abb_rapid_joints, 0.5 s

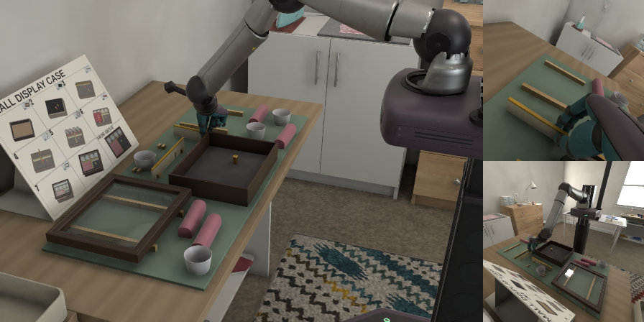R joints 4 80 3 61 115 -50 -40, 675 -155 839, 17 -8 -98, -3 -100 7, 0, tips 16 39 124, 24 54 125, 7 53 125, -10 40 61, -20 39 55. Torso joints 819. Base. Camera 55 1248 1599, 30 -82 -49, -94 -34 0
MoveAbsJ [4.2,79.6,3.4,61.1,114.5,-49.9,-39.7], vmax, fine, tool0;
g_MoveTo 0.0;
Set_thumb [15.9,38.9,124.3];
Set_index [23.9,54.3,125.2];
Set_middle [7.1,53.1,125.4];
Set_ring [-9.6,40.2,60.9];
Set_little [-20.5,39.4,55.0];
Set_torso [818.5];
Set_base [0.0,0.0,0.0];

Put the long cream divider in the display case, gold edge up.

MoveAbsJ [4.6,76.1,3.9,63.7,114.7,-50.5,-40.5], vmax, fine, tool0;
g_MoveTo 0.1;
Set_thumb [17.0,56.2,117.4];
Set_index [21.8,45.8,122.0];
Set_middle [5.2,43.0,120.4];
Set_ring [-9.5,41.2,57.2];
Set_little [-20.6,39.4,52.6];
Set_base [0.1,0.0,0.0];
